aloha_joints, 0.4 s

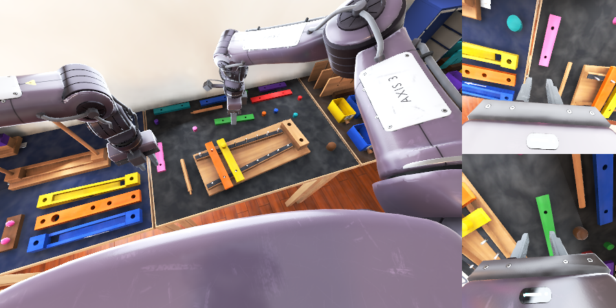R joints 100 10 -128 64 -61 24 -114, 593 -113 814, -1 0 -100, 99 -16 -1, 43. L joints 112 45 -121 118 -70 6 -7, 415 189 862, 0 0 -100, 23 -97 0, 30. Torso joints 671. Base. Camera 122 -12 1365, 48 -9 -87, -19 -98 0
[1.947, 0.790, -2.112, 2.061, -1.214, 0.102, -0.114, 0.27, 1.750, 0.181, -2.232, 1.122, -1.062, 0.424, -1.990, 0.39, 0.671, 0.000, 0.000, 0.000]

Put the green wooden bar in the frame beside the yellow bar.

[1.950, 0.791, -2.110, 2.064, -1.217, 0.105, -0.113, 0.27, 1.686, 0.143, -2.228, 0.963, -1.081, 0.441, -2.237, 0.39, 0.670, 0.000, 0.000, 0.000]
